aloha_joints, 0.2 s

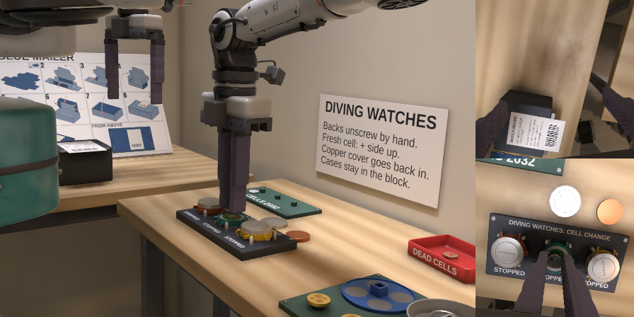R joints 97 38 -105 113 -89 78 -87, 405 -141 50, 0 -1 -100, -31 -95 0, 19. L joints 101 40 -91 82 98 -98 43, 526 234 180, 0 0 -100, 0 -100 0, 128. Torso joints 342. Base. Camera -191 -619 277, 77 61 -20, 62 -78 3
[1.770, 0.690, -1.580, 1.437, 1.709, -1.708, 0.757, 1.00, 1.693, 0.659, -1.838, 1.968, -1.557, 1.362, -1.527, 0.15, 0.342, 0.000, 0.000, 0.000]

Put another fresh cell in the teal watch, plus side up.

[1.770, 0.690, -1.580, 1.437, 1.709, -1.708, 0.757, 1.00, 1.683, 0.656, -1.843, 1.964, -1.567, 1.354, -1.527, 0.14, 0.342, 0.000, 0.000, 0.000]
